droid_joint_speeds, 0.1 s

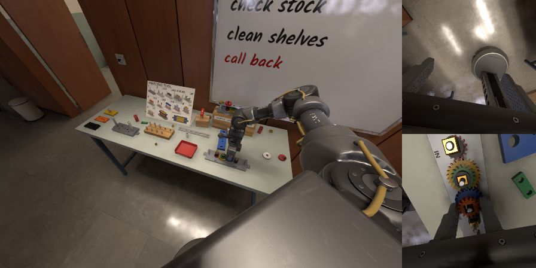R joints 81 53 -118 94 -55 -8 -91, 460 -423 63, 0 0 -100, 66 -75 0, 34. L joints -28 138 30 105 -69 37 136, 466 429 469, 0 0 -100, 0 -100 0, 110. Torso joints 904. Base. Head -28 46. Camera 121 -38 751, 61 -33 -72, -47 -88 0

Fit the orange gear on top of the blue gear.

[-0.05, -0.02, 0.00, -0.05, 0.04, -0.01, -0.02, 0.78, 0.00, 0.00, 0.00, 0.00, 0.00, 0.00, 0.00, 0.00, 0.000, 0.000, 0.000, 0.00, 0.00, 0.00]
